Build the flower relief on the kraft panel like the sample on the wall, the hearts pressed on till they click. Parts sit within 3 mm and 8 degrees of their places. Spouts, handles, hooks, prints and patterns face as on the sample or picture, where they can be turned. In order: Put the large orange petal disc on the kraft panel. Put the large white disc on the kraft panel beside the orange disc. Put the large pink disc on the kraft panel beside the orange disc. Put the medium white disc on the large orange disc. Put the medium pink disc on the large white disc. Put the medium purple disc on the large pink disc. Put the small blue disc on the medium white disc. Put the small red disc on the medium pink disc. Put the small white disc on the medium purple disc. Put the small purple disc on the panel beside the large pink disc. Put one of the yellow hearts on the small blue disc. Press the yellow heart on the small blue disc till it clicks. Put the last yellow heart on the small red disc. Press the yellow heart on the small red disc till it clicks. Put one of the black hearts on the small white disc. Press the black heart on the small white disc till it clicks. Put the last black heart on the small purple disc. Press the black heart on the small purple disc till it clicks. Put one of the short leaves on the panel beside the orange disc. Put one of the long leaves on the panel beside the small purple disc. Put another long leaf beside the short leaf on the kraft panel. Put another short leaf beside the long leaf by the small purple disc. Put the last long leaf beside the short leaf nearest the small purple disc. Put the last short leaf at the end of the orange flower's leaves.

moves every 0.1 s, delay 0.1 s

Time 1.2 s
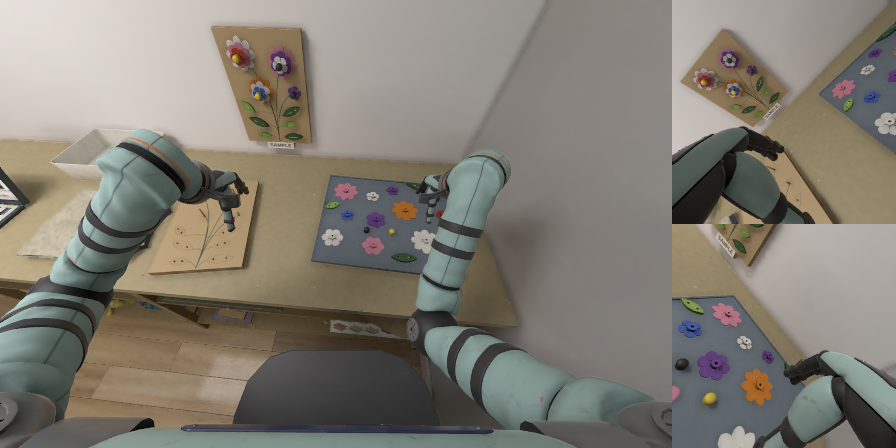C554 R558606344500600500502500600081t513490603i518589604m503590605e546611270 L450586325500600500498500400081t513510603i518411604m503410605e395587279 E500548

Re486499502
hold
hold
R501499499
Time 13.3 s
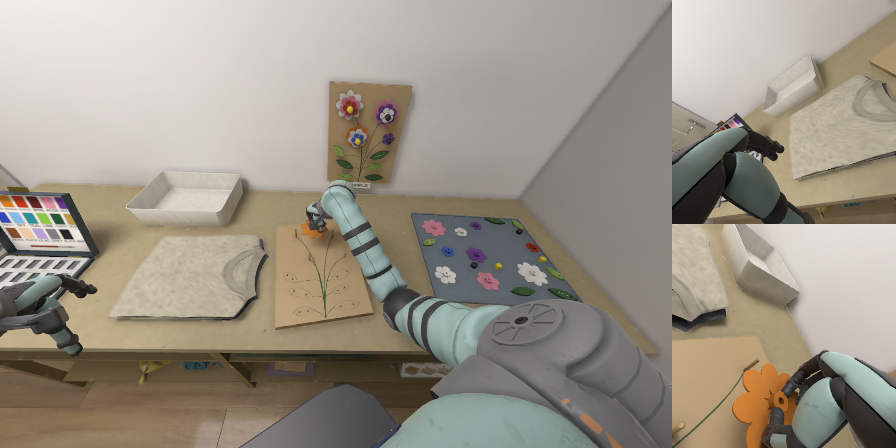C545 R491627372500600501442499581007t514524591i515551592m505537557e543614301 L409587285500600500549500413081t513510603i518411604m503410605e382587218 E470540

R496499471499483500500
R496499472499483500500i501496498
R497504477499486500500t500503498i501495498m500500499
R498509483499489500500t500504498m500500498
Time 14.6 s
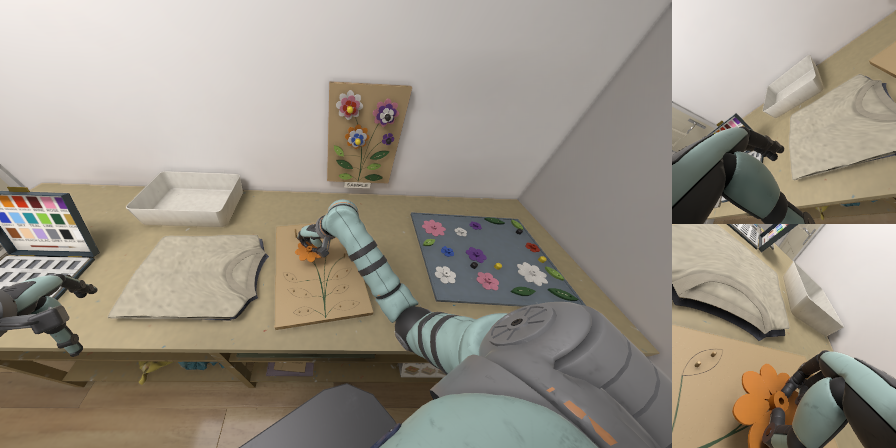C545 R488634356500600500419500559007t514525590i515551592m505537556e549619292 L409587285500600500549500413081t513510603i518411604m503410605e382587218 E470540

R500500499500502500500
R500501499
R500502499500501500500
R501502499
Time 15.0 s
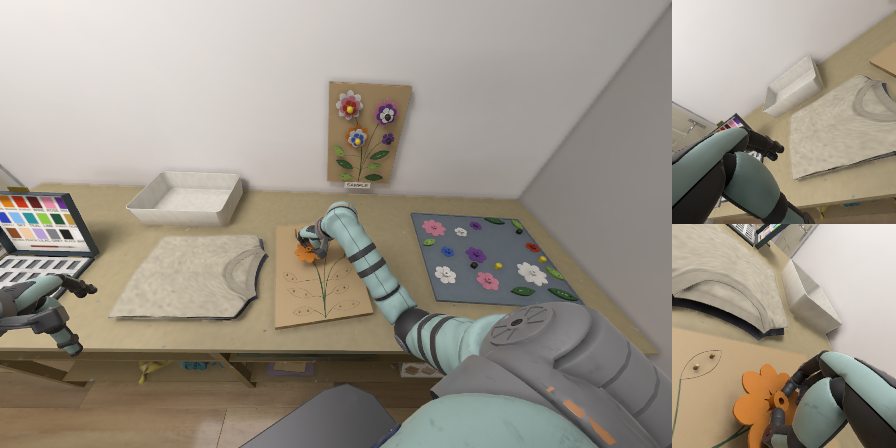C545 R487634356499600500421499561007t514525590i515551592m505537556e549620292 L409587285500600500549500413081t513510603i518411604m503410605e382587218 E470540

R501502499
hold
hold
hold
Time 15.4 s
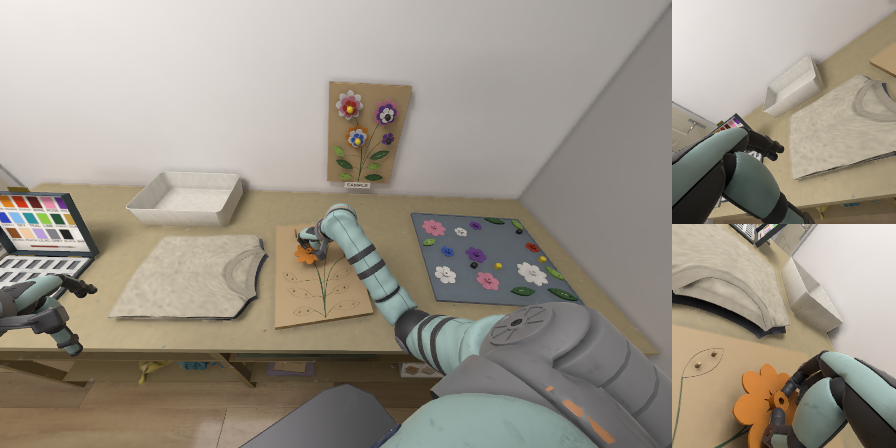C545 R487636356500600500421500561007t514525590i515551592m505537556e549620291 L409587285500600500549500413081t513510603i518411604m503410605e382587218 E470540

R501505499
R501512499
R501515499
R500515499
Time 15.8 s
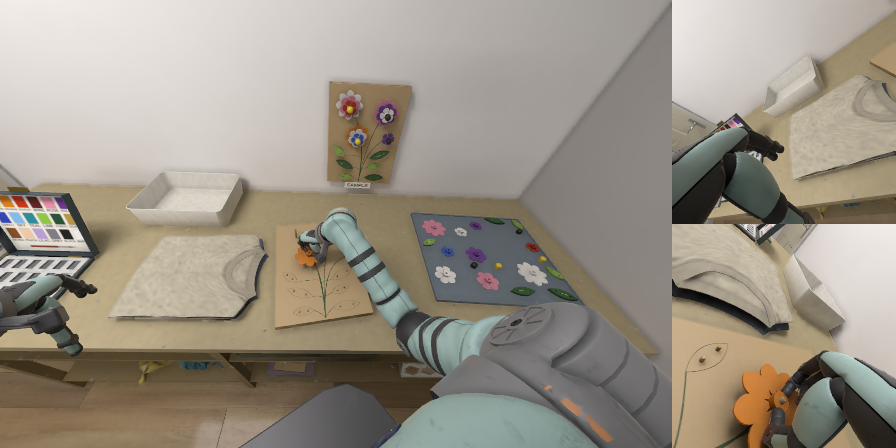C545 R487640356500600500421500561007t514525590i515551592m505537556e550620290 L409587285500600500549500413081t513510603i518411604m503410605e382587218 E470540

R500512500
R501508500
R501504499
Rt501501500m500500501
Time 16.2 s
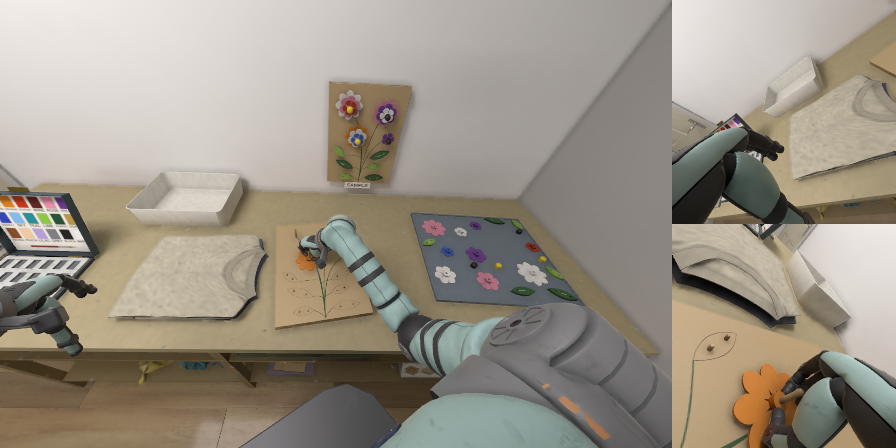C545 R487645356500600500421500561007t514525590i515551592m505537556e550621289 L409587285500600500549500413081t513510603i518411604m503410605e382587218 E470540

Rt500501500i500499500m500500501
Rt500499500i500501500m500500499
Ri500502500m500500499
Rt500498500i500502500
Rt499497500i499502500
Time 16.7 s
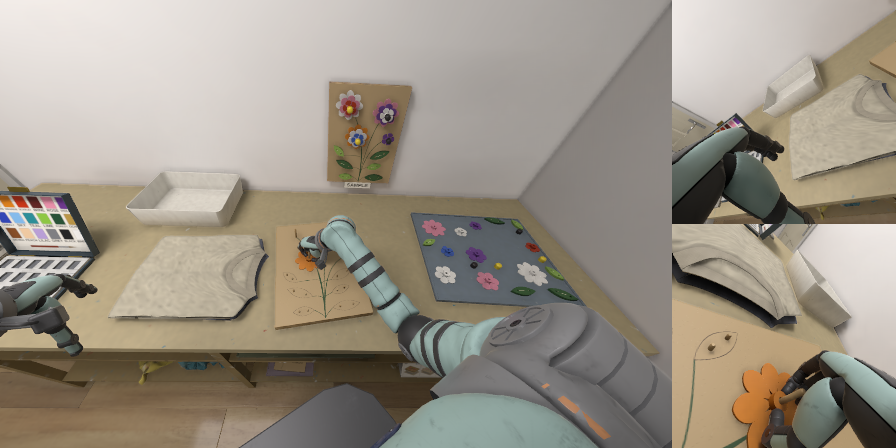C545 R487645356500600500421500561009t514524591i515553592m505537556e551621289 L409587285500600500549500413081t513510603i518411604m503410605e382587218 E470540

Rt499495500i499506500m500500501
Rt500498500i499507500m500500504
Rm500500505
Ri500503499
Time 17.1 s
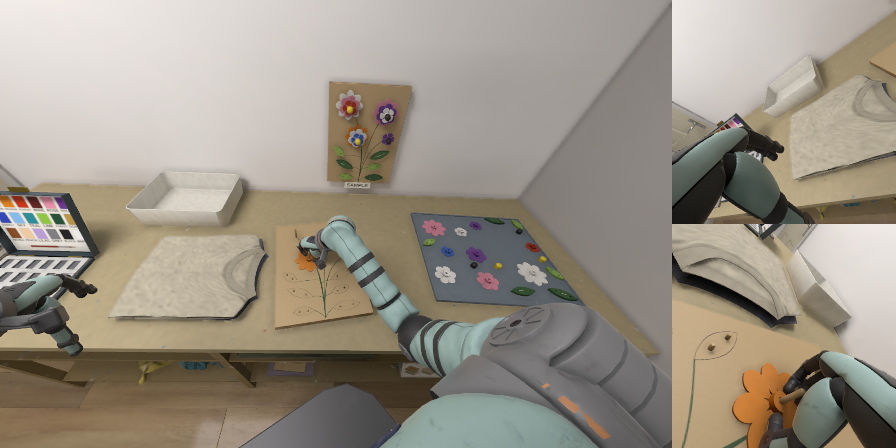C545 R487645356500600500421500561016t513520591i514559592m505537558e551621289 L409587285500600500549500413081t513510603i518411604m503410605e382587218 E470540

R501497500m500500503
R501488500i500499500
R501477499
R502464499500501500500
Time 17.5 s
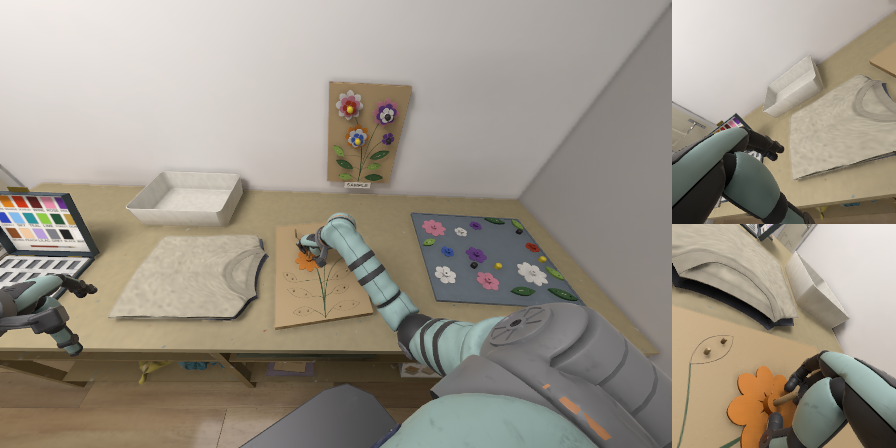C545 R487642356499600500421499561016t514520591i514560591m505537562e550621289 L409587285500600500549500413081t513510603i518411604m503410605e382587218 E470540

R507456499500502500500t500498500i500501500e492494511
R525467499500506500500i500501500e503499502
R544483499500511500500
R553493499500514500500
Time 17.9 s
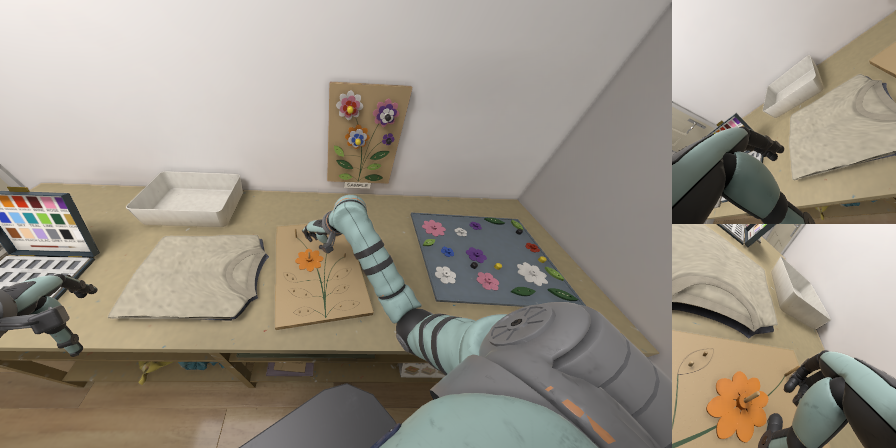C545 R495627356499600500425499567017t513519591i514560592m505537562e550620292 L409587285500600500549500413081t513510603i518411604m503410605e383587218 E470540

R556498499499515500500
R556500500499515499500
R555500500500515499500e522504483
R555499499500515499500
